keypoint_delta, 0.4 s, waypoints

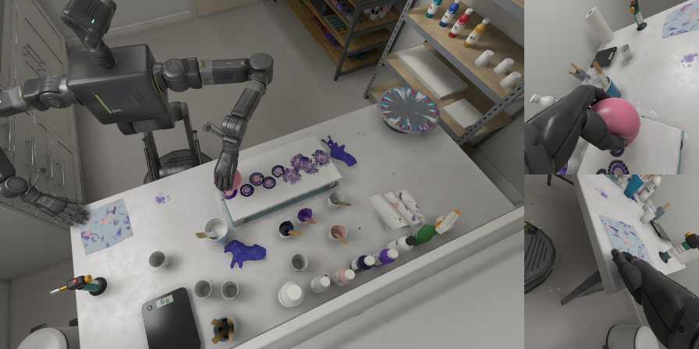R -852 1110 399, 2 100 -3, 94 -3 -34, 29, tips 56 104 74, 26 143 97, 4 154 102, -17 145 98, -40 123 85. L -145 910 464, 1 100 0, 35 0 94, 73, tips 16 -1 124, 21 -88 126, 4 -90 125, -12 -86 122, -28 -85 109. Base. Camera 1097, 0 89 46, 100 0 0

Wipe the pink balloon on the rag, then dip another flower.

R500504501509498500481501511i500500500m501489511r500500500l500500500 L368500472511500476483499525t500495502i500503501m500502500r499502500 B500499500
